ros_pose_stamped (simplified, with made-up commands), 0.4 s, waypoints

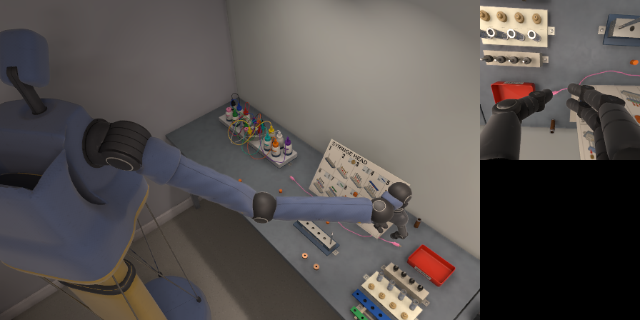R 275 -1132 175, 7 -5 -100, 64 76 0, 25, tips 0 -25 177, 15 23 178, -15 23 178. Base. Camera -585 -845 1402, 67 24 -70, 23 -97 -10
pose: {position: {x: 0.2749, y: -1.1315, z: 0.1750}, orientation: {x: 0.343, y: 0.939, z: -0.014, w: 0.040}}
gripper: {position: 0.0254}
thumb: {thumb_x: 0.0000, thumb_y: -0.0249, thumb_z: 0.1765}
index: {index_x: 0.0152, index_y: 0.0230, index_z: 0.1781}
middle: {middle_x: -0.0152, middle_y: 0.0230, middle_z: 0.1782}
base: {forward: 0.0000, left: 0.0000, turn_left: 0.000}

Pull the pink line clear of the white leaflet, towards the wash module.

pose: {position: {x: 0.2808, y: -1.0848, z: 0.2159}, orientation: {x: 0.296, y: 0.955, z: -0.003, w: 0.005}}
gripper: {position: 0.0255}
thumb: {thumb_x: 0.0000, thumb_y: -0.0253, thumb_z: 0.1769}
index: {index_x: 0.0152, index_y: 0.0231, index_z: 0.1781}
middle: {middle_x: -0.0152, middle_y: 0.0236, middle_z: 0.1779}
